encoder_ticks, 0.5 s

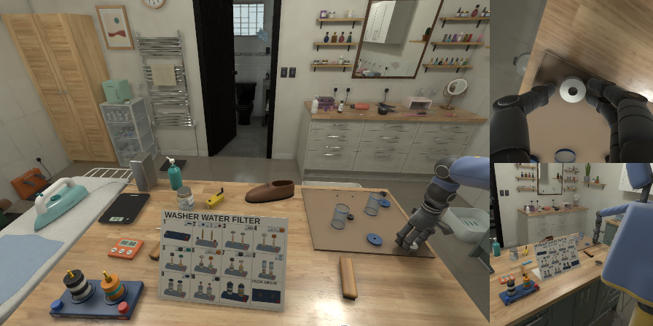R joints 115 83 -138 85 -67 4 -1, 561 -842 33, 0 0 -100, -5 100 0, 56, tips 0 -40 177, 15 38 178, -15 38 178. Torso joints 799. Base. Camera 142 -34 778, 83 -21 -51, -25 -97 -1
3358,2995,480,3020,1282,2095,2036,56,0,-40,177,15,38,178,-15,38,178,799,0,0,2048

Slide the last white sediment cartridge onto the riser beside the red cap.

3344,2998,496,3020,1281,2092,2035,46,0,-35,177,15,34,178,-15,33,178,799,0,0,2048
